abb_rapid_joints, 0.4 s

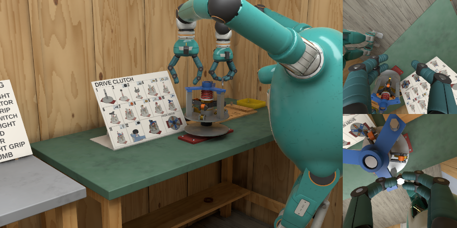R joints 110 58 -84 116 107 -83 -146, 377 -106 253, 0 -2 -100, -70 -71 2, 8, tips 0 -13 130, 12 12 131, -12 12 131. L joints 128 78 -105 111 -63 81 71, 408 239 316, 1 0 -100, 95 33 1, 50, tips 0 34 145, 12 -33 147, -12 -33 146. Torso joints 481. Base. Camera -167 1655 604, 39 -88 -26, -91 -41 -1
T_ROB_R: MoveAbsJ [109.7,57.8,-83.9,116.3,106.8,-82.6,-145.6], vmax, fine, tool0;
T_ROB_R: g_MoveTo 8.4;
T_ROB_R: Set_thumb [0.0,-13.5,129.6];
T_ROB_R: Set_index [11.5,12.2,131.0];
T_ROB_R: Set_middle [-11.5,11.9,131.1];
T_ROB_L: MoveAbsJ [127.7,77.8,-105.0,111.4,-62.6,81.3,71.0], vmax, fine, tool0;
T_ROB_L: g_MoveTo 49.5;
T_ROB_L: Set_thumb [0.0,33.7,145.3];
T_ROB_L: Set_index [11.5,-32.9,146.6];
T_ROB_L: Set_middle [-11.5,-32.9,146.4];
Set_torso [480.8];
Set_base [0.0,0.0,0.0];

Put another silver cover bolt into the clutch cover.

T_ROB_R: MoveAbsJ [110.6,49.6,-81.9,112.4,107.0,-83.6,-158.5], vmax, fine, tool0;
T_ROB_R: g_MoveTo 0.0;
T_ROB_R: Set_thumb [0.0,-4.6,123.7];
T_ROB_R: Set_index [11.5,4.1,126.8];
T_ROB_R: Set_middle [-11.5,3.9,126.9];
T_ROB_L: MoveAbsJ [127.9,77.9,-104.9,111.5,-62.6,81.3,71.1], vmax, fine, tool0;
T_ROB_L: g_MoveTo 50.0;
T_ROB_L: Set_thumb [0.0,34.0,145.3];
T_ROB_L: Set_index [11.5,-33.4,146.6];
T_ROB_L: Set_middle [-11.5,-33.2,146.4];
Set_base [0.0,0.1,0.0];
